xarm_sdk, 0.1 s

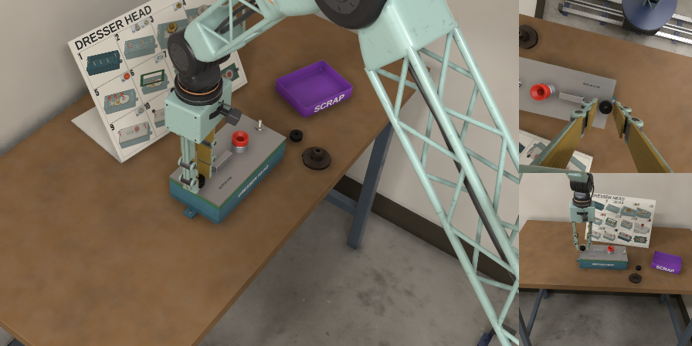R 833 -192 108, 0 0 -100, -12 99 0, 40. Camera 202 599 1249, 35 -57 -74, -81 -58 7
arm.set_servo_cartesian([833.3, -192.3, 108.4, -179.9, 0.1, -173.4])
arm.set_gripper_position(192)

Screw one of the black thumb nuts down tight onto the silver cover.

arm.set_servo_cartesian([833.3, -192.2, 108.3, -179.9, 0.1, -154.4])
